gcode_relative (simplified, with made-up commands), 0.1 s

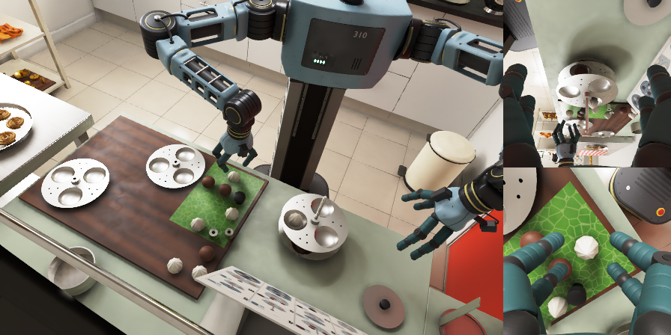R 360 -252 81, -13 -7 -99, -53 85 0, 43, tips 18 -30 131, 19 30 131, -19 30 131, -19 -30 131. L 565 170 190, -10 -37 -92, 97 -26 0, 112, tips 19 66 131, 19 -66 131, -19 -66 131, -19 66 131. Base. Camera 973 -187 776, -65 -1 -76, -12 99 9

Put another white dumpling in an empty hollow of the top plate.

T1 G91 G1 X0.0 Y0.0 Z0.0 A0.0 B0.0 C0.0 S43.1
